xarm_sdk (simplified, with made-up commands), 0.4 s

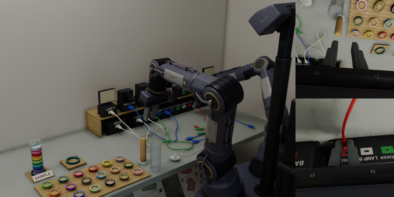R 690 -323 847, 57 0 -82, -1 100 0, 9. L 338 289 1047, 31 -1 -95, 1 100 0, 25. Base. Camera -702 1105 1593, 74 -58 -34, -61 -79 0
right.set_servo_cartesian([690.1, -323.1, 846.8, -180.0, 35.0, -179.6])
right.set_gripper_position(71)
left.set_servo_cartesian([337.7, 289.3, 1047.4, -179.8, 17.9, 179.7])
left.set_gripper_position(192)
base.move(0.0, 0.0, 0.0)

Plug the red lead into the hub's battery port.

right.set_servo_cartesian([696.2, -321.9, 848.6, -180.0, 35.5, -180.1])
right.set_gripper_position(1)
left.set_servo_cartesian([337.7, 289.4, 1047.3, -179.7, 17.9, 179.7])
base.move(-0.1, 0.0, 0.0)
